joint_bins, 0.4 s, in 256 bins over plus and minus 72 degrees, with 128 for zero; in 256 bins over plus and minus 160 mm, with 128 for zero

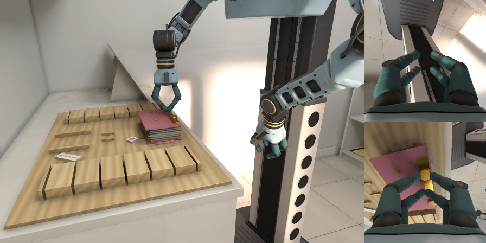R joints 17 45 -55 120 -141 86 81, 328 -145 884, 3 6 -100, -93 38 -1, 16, tips 19 -16 130, 19 16 130, -19 6 127, -19 -6 127. L joints 32 45 -114 110 -140 38 3, 74 86 760, -31 -35 -88, 22 -93 29, 19, tips 19 18 131, 19 -18 131, -19 -18 131, -19 18 131. Torso joints 831. Base. Camera 666 633 1140, -43 -84 -34, -89 46 -2

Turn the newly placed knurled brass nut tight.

114 117 145 127 114 139 201 6 128 123 130 128 136 132 128 134 131 128 122 131 128 128 128 128 128 128 128 45 128 128 128 128 128 128 128 128 128 128 128 128 128 128 128 128
